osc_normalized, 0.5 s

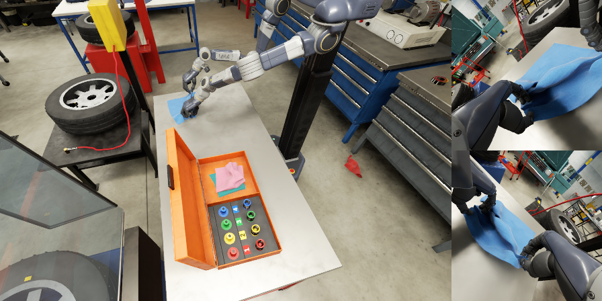R 597 -207 53, 4 0 -100, 98 17 4, 0, tips 17 43 123, 23 57 125, 7 55 125, -10 43 56, -22 42 51. L 625 -20 13, 1 -1 -100, -99 14 -2, 23, tips 16 -35 121, 23 -71 124, 6 -74 123, -9 -40 63, -21 -39 57. Base. Camera 660 937 817, -15 -62 -77, -97 25 -1

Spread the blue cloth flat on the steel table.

[0.000, 0.000, 0.000, 0.000, 0.000, 0.000, 1.00, 0.000, 0.000, 0.000, 0.000, 0.000, 0.000, 0.000, 0.000, 0.000, 0.000, 0.000, 0.000, 0.000, 0.000, 0.000, 0.000, 0.000, 0.001, 0.000, 0.000, 0.000, 0.03, -0.011, 0.156, 0.034, 0.006, -0.070, 0.015, 0.000, -0.051, 0.017, 0.000, 0.003, 0.014, -0.003, 0.000, 0.016, 0.000, 0.000, 0.000]
